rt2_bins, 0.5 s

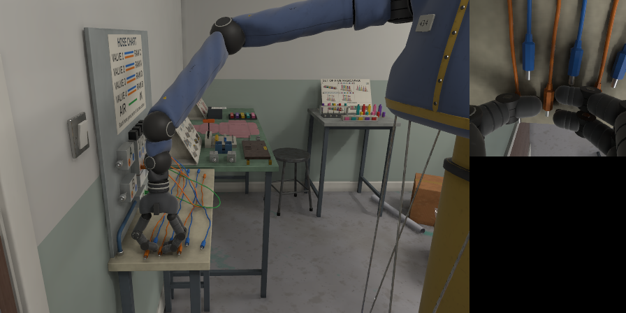R 863 -161 10, 4 17 -99, -98 19 0, 13, tips 0 -18 158, 15 17 160, -15 17 160. Base. Camera 870 772 606, -22 -92 -32, -97 23 1

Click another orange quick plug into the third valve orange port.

0 126 119 126 128 128 128 233 128 128 128 128 128 128 128 128 128 128 128 128
